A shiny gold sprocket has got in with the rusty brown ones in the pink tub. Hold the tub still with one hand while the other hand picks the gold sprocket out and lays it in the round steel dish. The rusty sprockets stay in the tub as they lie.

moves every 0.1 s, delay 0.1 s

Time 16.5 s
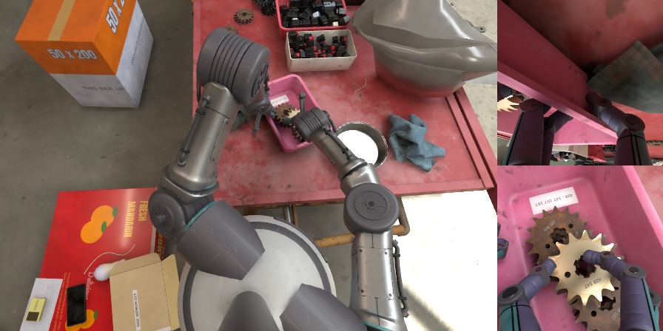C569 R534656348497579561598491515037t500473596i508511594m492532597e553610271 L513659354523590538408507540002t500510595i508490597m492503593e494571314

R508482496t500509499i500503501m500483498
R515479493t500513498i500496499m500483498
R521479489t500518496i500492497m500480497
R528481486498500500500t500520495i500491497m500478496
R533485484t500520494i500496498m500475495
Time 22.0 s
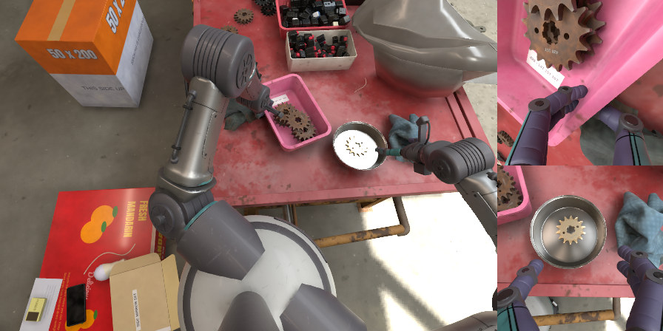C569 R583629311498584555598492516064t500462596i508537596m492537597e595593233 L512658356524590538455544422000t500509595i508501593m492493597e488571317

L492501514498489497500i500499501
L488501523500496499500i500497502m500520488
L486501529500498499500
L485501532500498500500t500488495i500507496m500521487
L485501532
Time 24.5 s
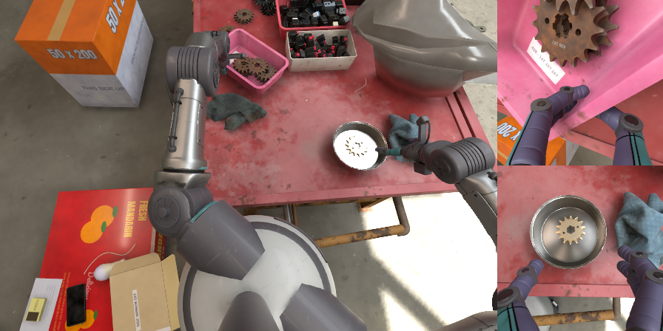C569 R583629311498584555598492516064t500462596i508537596m492537597e595593233 L480658396504590544499544410001t500510596i508502593m492493596e475590330

L495501497500482500500
L500501498500482500500
L504501499500482500500i500501499
L507501499500481500500
L509501500500481500500i500499500
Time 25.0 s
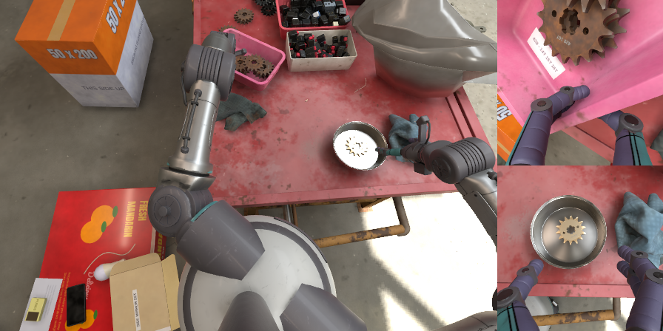C569 R583629311498584555598492516064t500462596i508537596m492537597e595593233 L481658395490590543527544414002t500510596i508502593m492491597e485591329

L511501501501481500500
L512501501501482500500
L511501501501484500500t500489495i500506496
R499500500 L509501501500486500500
L507501501500489500500
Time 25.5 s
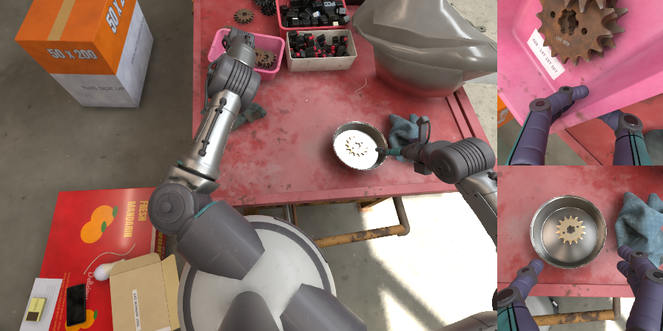C569 R583629311498584555598492516064t500462596i508537596m492537597e595593233 L486658396477590538551544426002t500510596i508502593m492491597e493598328

L506501501501492499500
L504501501t500488495i500504498
L501501501500498500500
hold
hold
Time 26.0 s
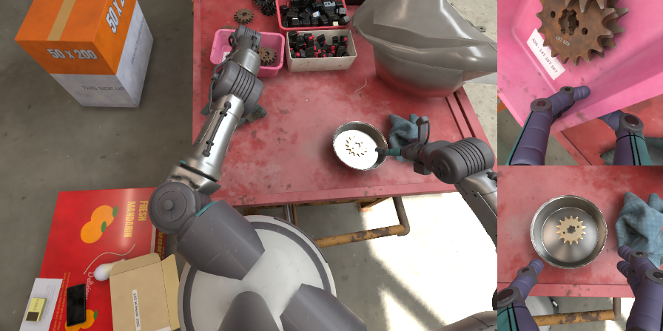C569 R582629311498584555598492516064t500462596i508537596m492537597e595593233 L488658396475590536556544430001t500510596i508503593m492491597e493601328

L500501500500504502500t500491497i500502499m500518490
L500501500498508504500t500497499i500501500m500507498
L500501500498509504500t500501500i500499500m500499500
L500501500498510504500
L500501501498509504500t500502500m500499500
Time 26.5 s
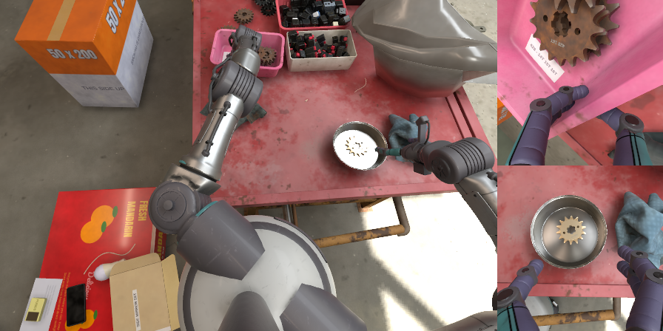C569 R582629311498584555598492516064t500462596i508537596m492537597e595593233 L488658396475590537543544421004t500511596i508501593m492490597e493600328

L500499500498506503500i500499500m500499500
L501495498t500503500i500497500m500497500
L502490496500502501500t500508500i500489501m500493500
L503484493500501500500t500510500i500481502m500491500
L505478490t500511500i500479503m500489500
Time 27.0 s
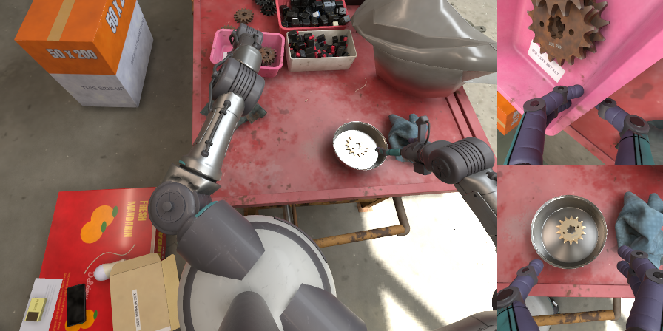C569 R582629311498584555598492516064t500462596i508537596m492537597e595593233 L489654394475590537537544418018t500518596i508492594m492485597e494596327

L506473488t500511500i500482502m500488500
L506469486t500512500i500485501m500488500
L505467484t500508500
L505467483t500504500
L504468484i500497500
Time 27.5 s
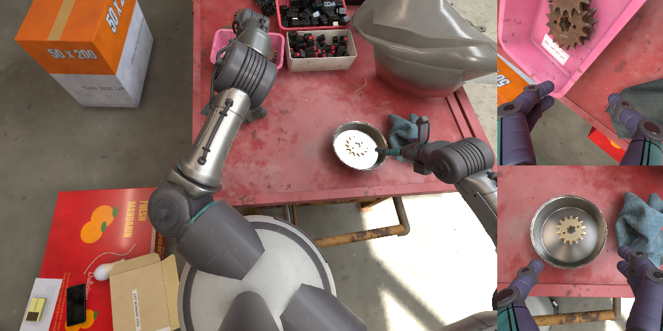C569 R582629311498584555598492516064t500462596i508537596m492537597e595593233 L492639387475590537537544418048t500531596i508472597m492472597e498583321

L504470485
L503476487
L502482491
L501490495
hold
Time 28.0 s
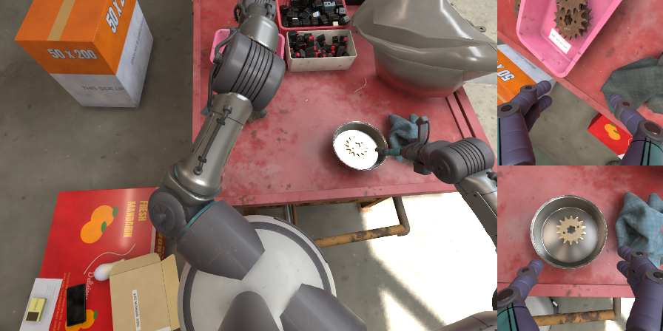C569 R582629311498584555598492516064t500462596i508537596m492537597e595593233 L493626381475590537537544418049t500531596i508470597m492470597e499571312

hold
hold
hold
hold
hold
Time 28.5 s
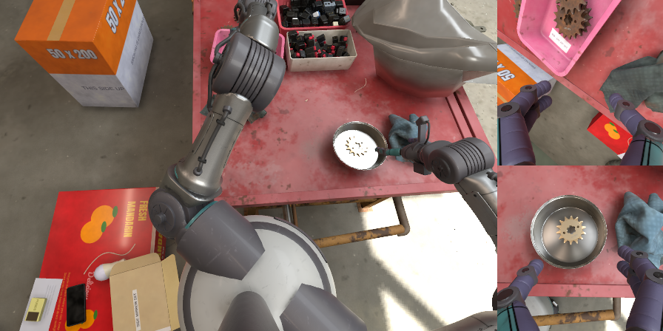C569 R582629311498584555598492516064t500462596i508537596m492537597e595593233 L493626380475590537537544418049t500531596i508470597m492470597e499571312

hold
hold
hold
hold
hold
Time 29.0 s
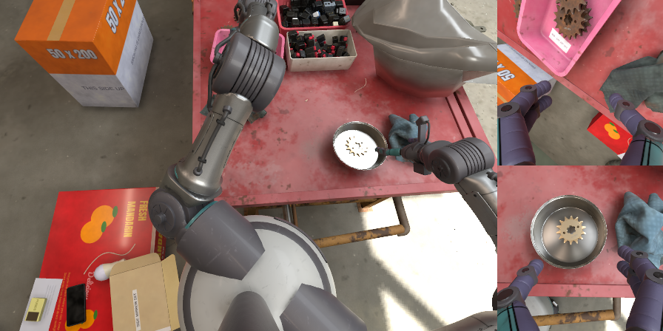C569 R582629311498584555598492516064t500462596i508537596m492537597e595593233 L493626380475590537537544418049t500531596i508470597m492470597e499571312

done
